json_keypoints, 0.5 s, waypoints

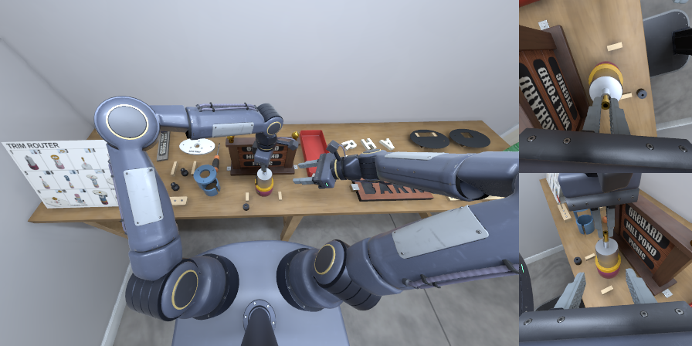R 374 -166 217, 33 71 -62, 91 -42 0, 60. L 434 -48 186, 1 1 -100, -93 36 -1, 12. Base. Head -3 56. Camera 43 -5 728, 55 -3 -83, -6 -100 0
{"right": {"points": [333.6, -251.8, 291.1, 337.5, -149.4, 217.0, 409.7, -183.0, 217.2]}, "left": {"points": [432.2, -48.8, 305.9, 418.9, -41.8, 185.8, 448.7, -53.4, 186.1]}, "base": [0.0, 0.0, 0.000], "head": [-0.056, 0.983]}

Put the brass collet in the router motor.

{"right": {"points": [333.6, -251.3, 291.2, 337.5, -149.0, 217.0, 409.8, -182.5, 217.3]}, "left": {"points": [432.2, -48.2, 288.1, 424.0, -43.9, 168.0, 442.6, -51.2, 168.2]}, "base": [-0.2, 0.7, 0.001]}
